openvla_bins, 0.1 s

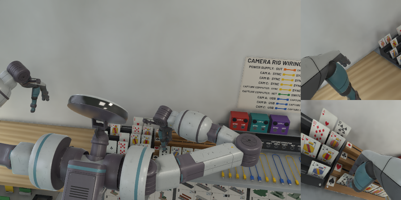R 84 260 1852, 1 96 28, 32 -27 91, 5, tips 21 39 153, 24 74 155, 9 54 89. L -593 19 1772, -4 90 44, -20 42 -89, 119, tips 21 14 152, 30 -130 154, 6 -130 154. Camera 1117, 4 -90 -44

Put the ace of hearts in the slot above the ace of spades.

127 118 128 128 128 128 10 128 129 128 128 128 128 128 128 128 128 128 128 128 128 128 255 128 128 128 128 128 128 128 128 128
